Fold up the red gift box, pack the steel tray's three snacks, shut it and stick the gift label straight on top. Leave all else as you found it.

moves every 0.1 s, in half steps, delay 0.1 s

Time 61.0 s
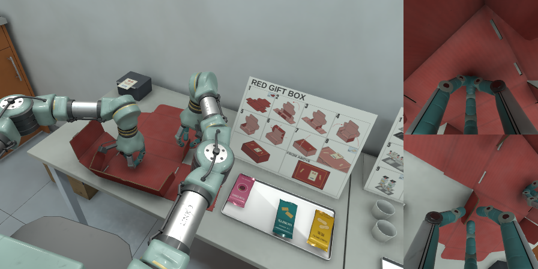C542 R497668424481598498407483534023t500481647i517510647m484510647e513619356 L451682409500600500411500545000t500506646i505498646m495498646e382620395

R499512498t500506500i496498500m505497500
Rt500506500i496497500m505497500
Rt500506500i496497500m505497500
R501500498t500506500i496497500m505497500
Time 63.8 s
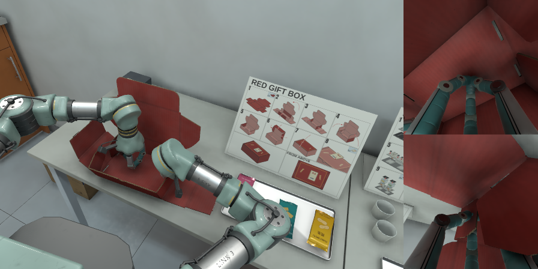C542 R488676400500583556404485523000t500494645i506507644m497506645e546642331 L451682408499600500411500545000t500506646i505497646m495497646e383620394

R499518498 L471372494498500492500t500504497i498501494m502501494
L452364494494498481500t500518500i517490500m483490500
L437378498489496470500t500520501i519488501m481488501
L405416510484494463500m484490503
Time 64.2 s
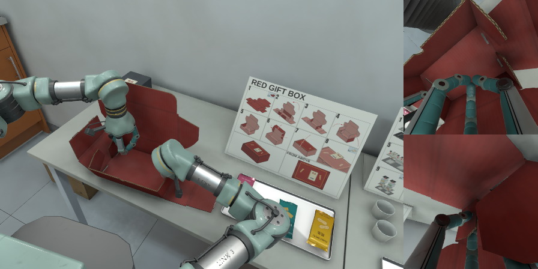C542 R488676400500583556404485523000t500494644i506507644m497507645e546642331 L446660408507600498411507545014t500517645i512493645m488493645e376609393

L377454521484494461500t500507501
L358484527484494461500
L356490527484496463500
L367478518484496463500
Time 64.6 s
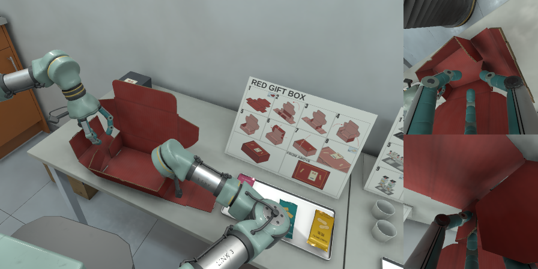C542 R488676400500583556404485523000t500494645i506507644m497506645e546642331 L424651411532594489414534539040t500528647i524486647m476486647e347613390

L383458509484496463500
L403438496484496461500
L418438492484496461500
L430490496482496462500
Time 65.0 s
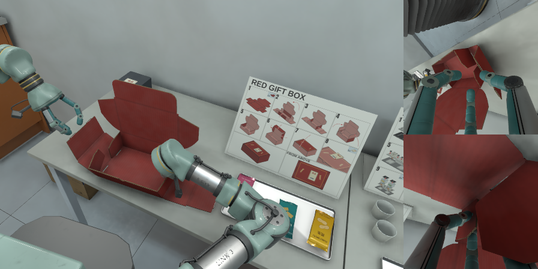C542 R488676400501583556404485523000t500494645i506507644m496506645e546642331 L403643412554582482425557533040t500528647i524486647m476486647e324619381

L439554506483496465500
L462600507485498473500
L490610501492498480500
L509592495
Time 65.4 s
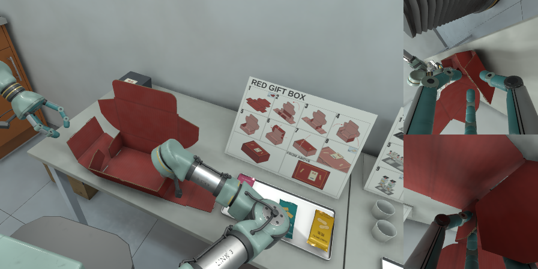C542 R488676400501583556404485523000t500494645i506507644m496506645e546642331 L394652413570567475438574525040t500528647i524486647m476486647e313629373

L511566495
L507534496500500500500
hold
hold
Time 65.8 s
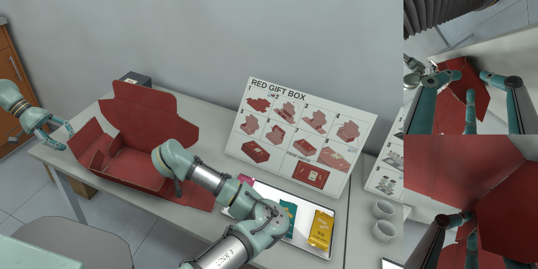C542 R488676400501583556404485523000t500494645i506507644m496506645e546642331 L395664412573564475440577524040t500528647i524486647m476486647e311636371

hold
L524526495501504496500
L545548490502508487500
L564532483504508480500
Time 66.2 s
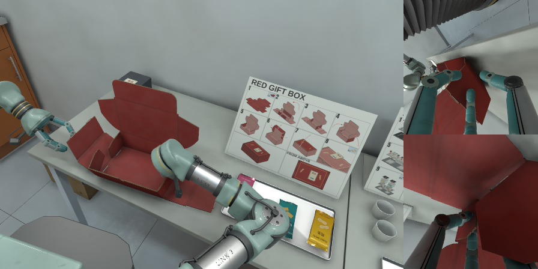C542 R488676400501583556404485523000t500494645i506507644m496506645e546642331 L397666412573563474442578525040t500528647i524486647m476486647e311636371

L569492479507506475500
L572470476508506472500
L573474473508506472500t500504500i503498500m496497500
L570486470508506479500t500513500i511494500m487492500
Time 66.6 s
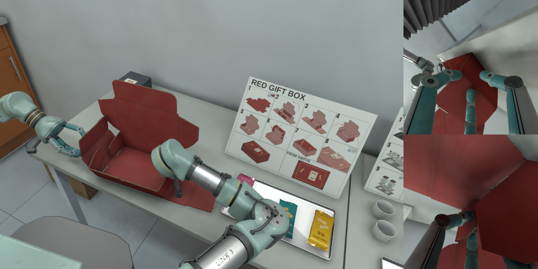C542 R488676400501583556404485523000t500494645i506507644m496506645e546642331 L410666408581552473456584531040t500528647i525486647m476487647e314643373

L565496467510506484500t500520500i517490500m477486499
L547498475508504491500t500517500i516491500m474485498
L526496484507502496500t500510500m479488498
L512492492506500498500m487493498
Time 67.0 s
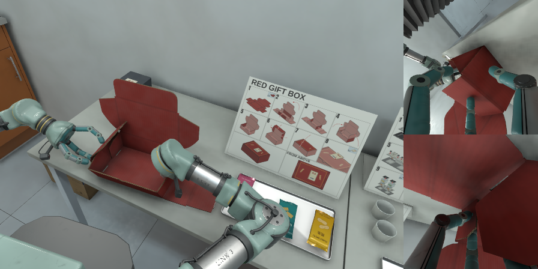C542 R488676400501583556404485523000t500494645i506507644m496506645e546642331 L420665403585546473465586537083t500548647i541476647m454473645e317647374

L506492494506500498500m498499500
L505492494506500498500m505503502
L502494493506502498500m508504502
L502494493508502498500m508505502
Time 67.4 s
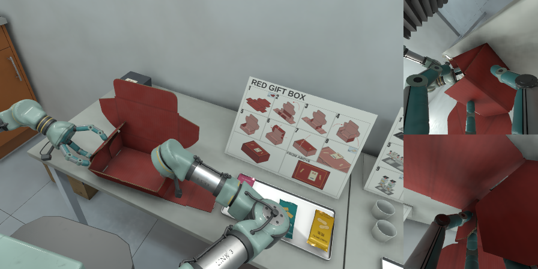C542 R488676400501583556404485523000t500494645i506507644m496506645e546642331 L422664403585546475466585540090t500550647i544475647m449471646e317647374

L503494491508502498500m507504501
L503494491510502497500m506503501
L503494491510500497500m505502500
L504494493511500496500m504502500
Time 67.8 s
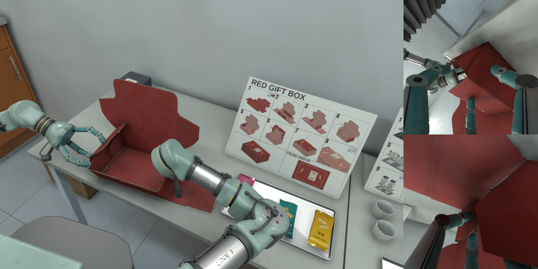C542 R488676400501583556404485523000t500494645i506507644m496506645e546642331 L422663401586545476468583545085t500550647i544475647m456475647e316647373

L503494491511502496500
L503494491513502496500
L503494489513502496500
L501494489513500496500m500499500
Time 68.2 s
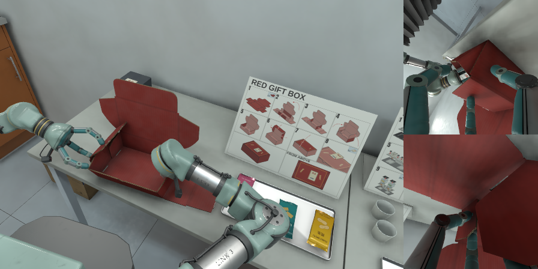C542 R488676400501583556404485523000t500494645i506507644m496506645e546642331 L422662400587545479471580552083t500550647i544475647m459476647e315647372

L503496489517502495500m499499500
L505502484529502493500
L509508476544502493500t500496500i496502500m504503500
L508510479546500494500t500488500i490506500m510506500
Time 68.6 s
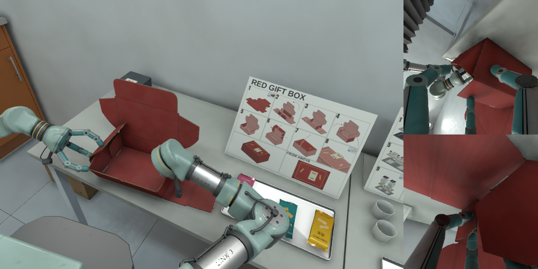C542 R488676400501583556404485523000t500494645i506507644m496506645e546642331 L423663398588544485474573563084t500550647i544475647m458476647e313647370

L508510485538500495500t500500499i490506500m510506500
L506508494524500495500t500503500i490506500m511506500
L504508499513502496500i501500500m511506500
L503506503t500493499i494504498m506503498
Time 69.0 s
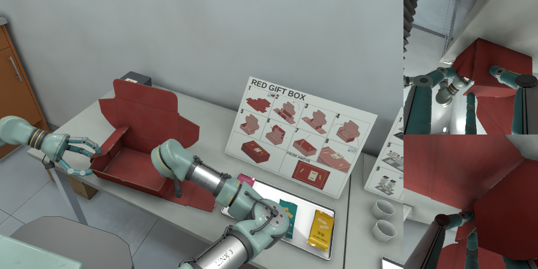C542 R488676400501583556404485523000t500494645i506507644m496506645e546642331 L424664396590543495476558578067t500549647i533480647m468482647e309648367

L501506504504500501500i494504498m505503497
L501504504t500492499i492505498m505503497
L499504504501500502500t500494499m506504498
L499502504t500494500m506504499
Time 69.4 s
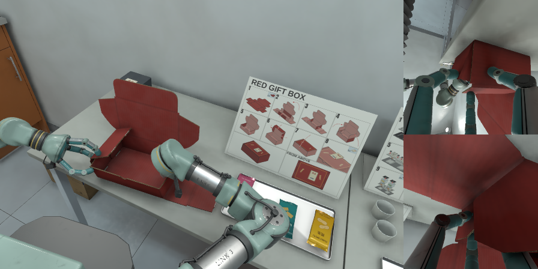C542 R488676400501583556404485523000t500494645i506507644m496506645e546642331 L423666397590543496477556579057t500543646i529483645m472484645e309649366

L499502504498502501500t500495500i496502500m506505499
L500502506i496503500m504503500
L500504506
L502504506499500502500m503503499
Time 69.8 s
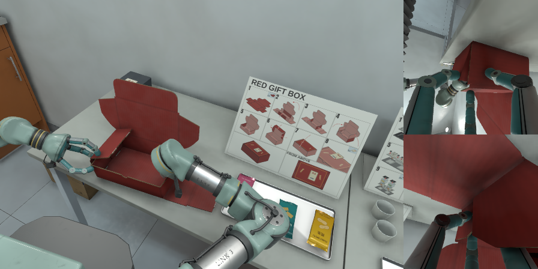C542 R488676400501583556404485523000t500494645i506507644m496506645e546642331 L423666398590543495477557579050t500539646i526484646m475484646e310649366

L502504506i498502499
L500504506
L500506506499500502500
L500506508
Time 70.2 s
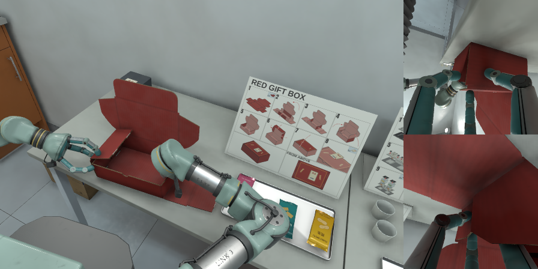C542 R488676400501583556404485523000t500494645i506507644m496506645e546642331 L423667399590544494477557579049t500537646i525485645m475484645e310649367

L500506508497500503500
L504506505497498509500
L503504503497498511500
L504502501
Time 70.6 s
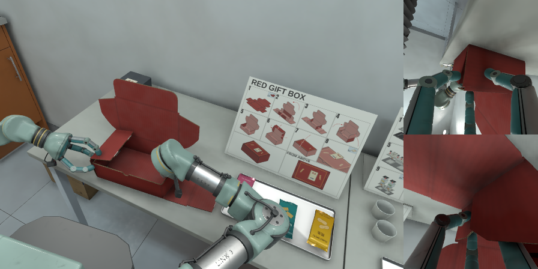C542 R488676400501583556404485523000t500494645i506507644m496506645e546642331 L423668400588546494475558578048t500537646i525485645m475483645e311649368

hold
hold
R502498499500500500500 L502498499500500500500
hold
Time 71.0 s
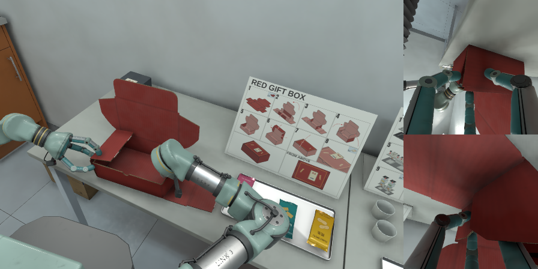C542 R488676400501583556404485523000t500494645i506507644m496506645e546642331 L423668400588548494474558577048t500537646i525485645m475483645e311648368

hold
R499504498
Lt500496500i496503500m505505499
hold
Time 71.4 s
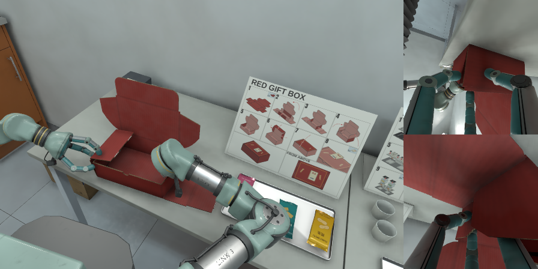C542 R488675400501582557404485523000t500494645i506507644m497506645e546642331 L423667400588548494474558577047t500537646i525485645m476484645e311648368

R499508498 L501500498499500504500
R499518496494498502500 L505498496498498515500
R499526496490498503500 L508498498499498525500i498501499
R501526496 L511496496499496532500
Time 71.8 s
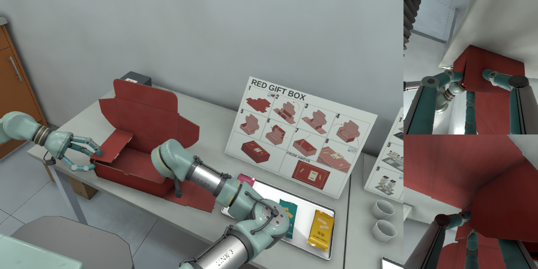C542 R488676400500583556404485523000t500494645i506507644m497506645e546642331 L423667400585552494471557577042t500534646i522487645m477486645e312647369

L513498496500496535500
L515504493512498545500
L514512491522500550500
L512518492524498551500
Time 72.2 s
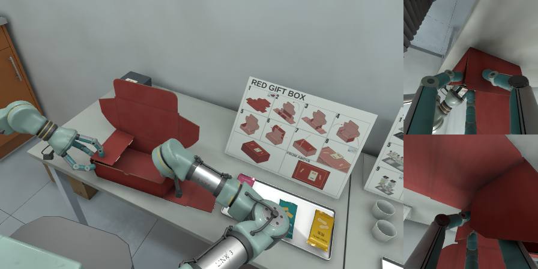C542 R488676400500583556404484523000t500494644i505507644m496506645e546642331 L424667399571570498458545579041t500534646i522487645m477487645e317640375

L510524493521494548500
L512532490520488552500
L510536491518484553500
L504532493515486543500
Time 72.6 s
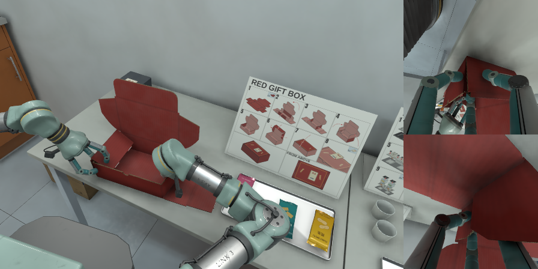C542 R488676400500583556404484523000t500494644i505507644m496507645e546642331 L426672398547588511445519581044t500533646i522487645m474484646e328632383

L495528497509490529500
L489528497502494520500
L487532498500494519500
L489534497500494521500
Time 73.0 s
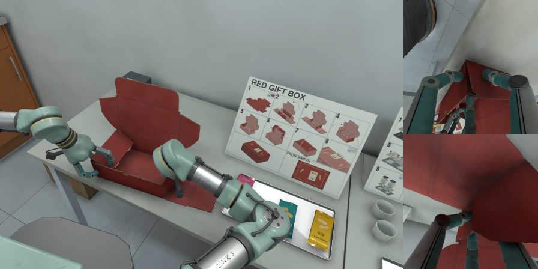C542 R488676400499583556404484522000t500495644i505507644m496507645e546642331 L426673397533592520439505579049t500534646i521488644m467480646e337626388

L489538497501492523500
L487540498499492523500
L485542498497492524500
hold
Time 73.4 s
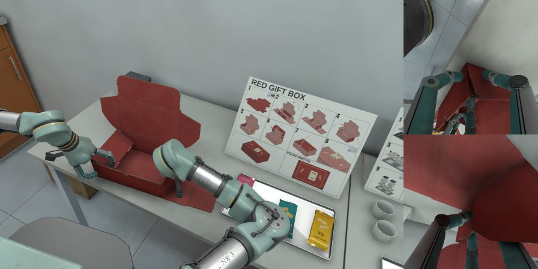C542 R489676400499583556404484522000t500495644i505507644m496507645e546643331 L425674397527593525437498578053t500534646i521488644m461478646e340623389

hold
hold
hold
hold
Lm523513498
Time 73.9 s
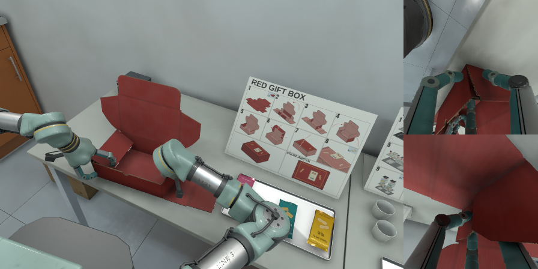C542 R489676400499583556404484522000t500495644i505507644m496507645e546643331 L425674397525593525437496578055t500534646i521488644m458476646e340623389

hold
hold
hold
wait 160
L489526505482500497500
